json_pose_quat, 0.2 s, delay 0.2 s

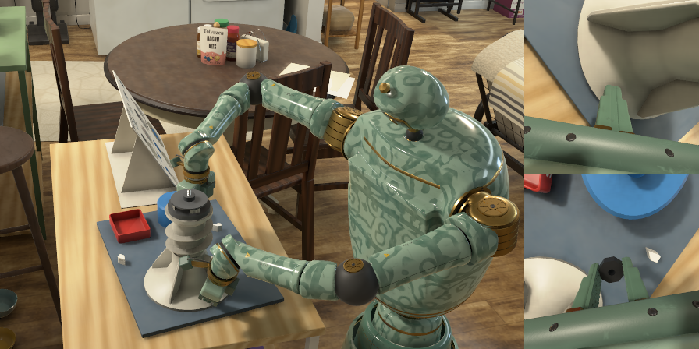R 445 -407 90, -1 -1 -100, -89 -45 1, 29. L 540 -155 38, 0 -45 -90, -74 -61 30, 0. Base. Camera 1144 952 1126, -48 -72 -51, -85 53 5
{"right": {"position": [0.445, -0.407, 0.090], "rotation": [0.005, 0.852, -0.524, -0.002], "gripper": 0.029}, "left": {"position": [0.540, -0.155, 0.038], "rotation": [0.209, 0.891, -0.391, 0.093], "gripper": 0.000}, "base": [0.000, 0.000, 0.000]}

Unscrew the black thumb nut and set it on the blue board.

{"right": {"position": [0.446, -0.408, 0.031], "rotation": [0.002, 0.846, -0.532, 0.000], "gripper": 0.019}, "left": {"position": [0.540, -0.155, 0.032], "rotation": [0.208, 0.892, -0.391, 0.091]}}
